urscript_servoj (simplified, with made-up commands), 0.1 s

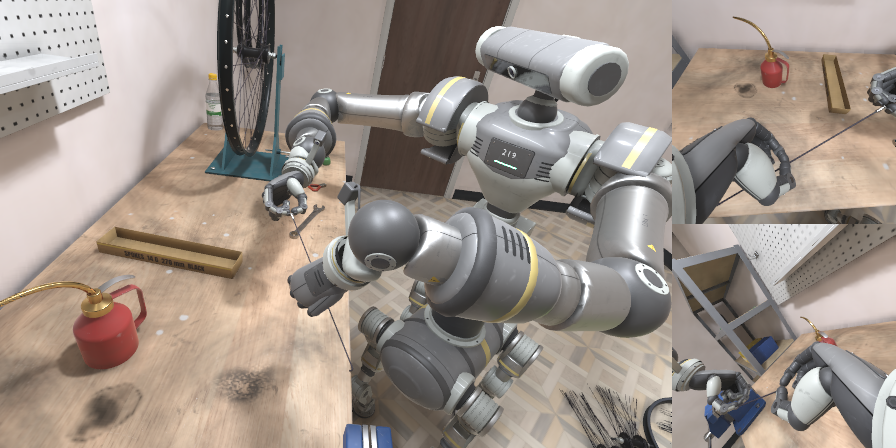R joints 70 76 -66 123 -154 16 -46, 601 -179 1085, 31 91 -28, 95 -32 0, 0, tips 14 31 90, 16 45 92, 5 36 61, -8 33 54, -18 33 49. L joints 95 16 -70 67 94 -79 39, 645 -54 1045, -59 -32 -74, -79 42 45, 0, tips 14 -33 90, 16 -43 91, 6 -37 57, -8 -34 51, -18 -34 47. Torso joints 223. Camera 938 215 1413, -64 -55 -54, -71 69 13
right: servoj([1.2179, 1.3235, -1.1443, 2.1488, -2.6796, 0.2724, -0.8070])
right: rq_move(255)
right: set_thumb([0.014, 0.031, 0.090])
right: set_index([0.016, 0.045, 0.092])
right: set_middle([0.005, 0.036, 0.061])
right: set_ring([-0.008, 0.033, 0.054])
right: set_little([-0.018, 0.033, 0.049])
left: servoj([1.6576, 0.2717, -1.2146, 1.1639, 1.6467, -1.3856, 0.6735])
left: rq_move(255)
left: set_thumb([0.014, -0.033, 0.090])
left: set_index([0.016, -0.043, 0.091])
left: set_middle([0.006, -0.037, 0.057])
left: set_ring([-0.008, -0.034, 0.051])
left: set_little([-0.018, -0.034, 0.047])
set_torso([0.223])

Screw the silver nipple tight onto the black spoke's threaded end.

right: servoj([1.2380, 1.3246, -1.1594, 2.1537, -2.6483, 0.2916, -0.8162])
right: set_thumb([0.015, 0.034, 0.089])
right: set_index([0.017, 0.042, 0.090])
right: set_middle([0.005, 0.036, 0.059])
right: set_ring([-0.008, 0.033, 0.052])
right: set_little([-0.018, 0.033, 0.047])
left: set_thumb([0.014, -0.035, 0.089])
left: set_index([0.016, -0.040, 0.089])
left: set_middle([0.005, -0.037, 0.057])
left: set_ring([-0.008, -0.035, 0.051])
